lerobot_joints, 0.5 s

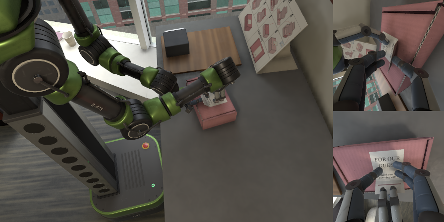R joints -14 15 85 39 -90 105, 540 -34 893, 0 0 -100, 5 -100 0, 24, tips 0 -22 146, 12 18 147, -12 21 147. L joints -48 -1 98 -15 -88 57, 485 -34 900, 83 15 -53, -52 -9 -85, 14, tips 0 16 145, 12 -15 147, -12 -15 147. Torso joints 707. Base. Camera 304 -640 1789, 2 55 -84, 97 -21 -11
{"right_j1.pos": -14.2, "right_j2.pos": 14.7, "right_j3.pos": 85.3, "right_j4.pos": 38.8, "right_j5.pos": -90.2, "right_j6.pos": 105.0, "right_grip.pos": 19, "right_thumb_x.pos": 0.0, "right_thumb_y.pos": -21.5, "right_thumb_z.pos": 145.5, "right_index_x.pos": 11.5, "right_index_y.pos": 18.1, "right_index_z.pos": 146.7, "right_middle_x.pos": -11.5, "right_middle_y.pos": 21.2, "right_middle_z.pos": 147.5, "left_j1.pos": -48.0, "left_j2.pos": -0.5, "left_j3.pos": 97.6, "left_j4.pos": -15.3, "left_j5.pos": -87.5, "left_j6.pos": 57.3, "left_grip.pos": 11, "left_thumb_x.pos": 0.0, "left_thumb_y.pos": 15.9, "left_thumb_z.pos": 145.2, "left_index_x.pos": 11.5, "left_index_y.pos": -14.9, "left_index_z.pos": 146.7, "left_middle_x.pos": -11.5, "left_middle_y.pos": -14.9, "left_middle_z.pos": 146.7, "t1.pos": 707.3, "forward.pos": 0.0, "left.pos": 0.0, "turn_left.pos": 0.0}

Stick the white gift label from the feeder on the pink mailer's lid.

{"right_j1.pos": -13.7, "right_j2.pos": 18.8, "right_j3.pos": 77.9, "right_j4.pos": 39.0, "right_j5.pos": -88.1, "right_j6.pos": 102.6, "right_grip.pos": 18, "right_thumb_x.pos": 0.0, "right_thumb_y.pos": -21.0, "right_thumb_z.pos": 146.3, "right_index_x.pos": 11.5, "right_index_y.pos": 19.3, "right_index_z.pos": 146.7, "right_middle_x.pos": -11.5, "right_middle_y.pos": 19.9, "right_middle_z.pos": 146.4, "left_j1.pos": -48.1, "left_j2.pos": -0.6, "left_j3.pos": 97.6, "left_j4.pos": -15.3, "left_j5.pos": -87.5, "left_j6.pos": 57.4, "left_grip.pos": 11, "left_thumb_x.pos": 0.0, "left_thumb_y.pos": 16.1, "left_thumb_z.pos": 145.0, "left_index_x.pos": 11.5, "left_index_y.pos": -14.6, "left_index_z.pos": 145.9, "left_middle_x.pos": -11.5, "left_middle_y.pos": -15.0, "left_middle_z.pos": 146.7, "t1.pos": 707.6, "forward.pos": -0.2, "left.pos": 0.0, "turn_left.pos": 0.0}
